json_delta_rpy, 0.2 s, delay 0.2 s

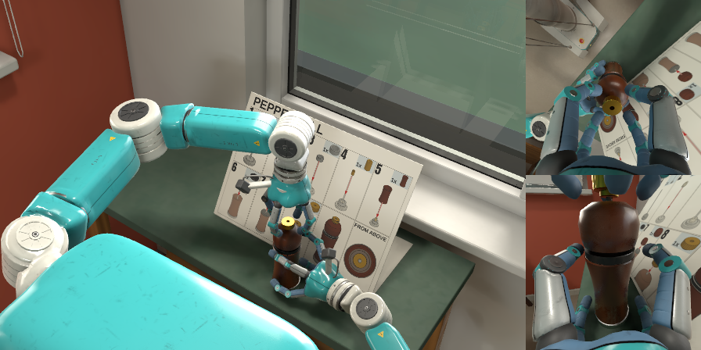R 451 49 75, 23 97 -7, 67 -21 -71, 104, tips 0 -59 123, 58 0 123, 0 58 123, -58 0 123. L 451 56 178, 0 1 -100, 6 100 1, 46, tips 0 30 123, 30 0 123, 0 -30 123, -30 0 123. Camera -353 -406 1121, 63 41 -66, 54 -84 0

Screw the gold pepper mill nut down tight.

{"right": {"grip": 0.61, "thumb": {"thumb_x": 0.0, "thumb_y": 4.0, "thumb_z": 0.0}, "index": {"index_x": -6.2, "index_y": 0.0, "index_z": 0.0}, "middle": {"middle_x": 0.0, "middle_y": -6.3, "middle_z": 0.0}, "ring": {"ring_x": 5.7, "ring_y": 0.0, "ring_z": 0.0}}, "left": {"grip": 0.19, "thumb": {"thumb_x": 0.0, "thumb_y": -3.1, "thumb_z": -0.4}, "index": {"index_x": -2.0, "index_y": 0.0, "index_z": -0.4}, "middle": {"middle_x": 0.0, "middle_y": 2.3, "middle_z": -0.4}, "ring": {"ring_x": 1.8, "ring_y": 0.0, "ring_z": -0.4}}}
